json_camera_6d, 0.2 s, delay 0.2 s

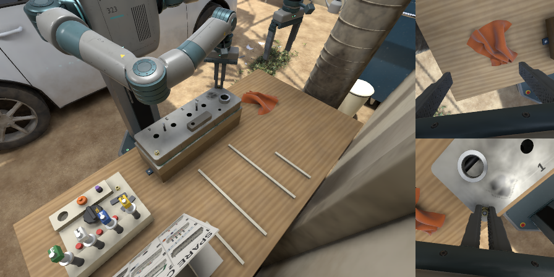R 49 -235 852, -2 60 80, -99 -11 6, 12. L 309 -383 860, -1 61 79, -83 43 -35, 128. Base. Camera 1482, 1 -61 -79
{"right": {"position": [0.049, -0.235, 0.852], "rotation": [-0.121, 0.791, -0.599, -0.993, -0.107, 0.059], "gripper": 0.012}, "left": {"position": [0.309, -0.383, 0.860], "rotation": [0.555, 0.663, -0.502, -0.832, 0.432, -0.348], "gripper": 0.128}, "base": [0.000, 0.000, 0.000]}

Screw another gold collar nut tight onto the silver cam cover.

{"right": {"position": [0.050, -0.235, 0.852], "rotation": [-0.122, 0.791, -0.599, -0.992, -0.109, 0.058], "gripper": 0.027}, "left": {"position": [0.309, -0.383, 0.860], "rotation": [0.555, 0.663, -0.502, -0.832, 0.432, -0.349], "gripper": 0.128}, "base": [0.000, 0.000, 0.000]}
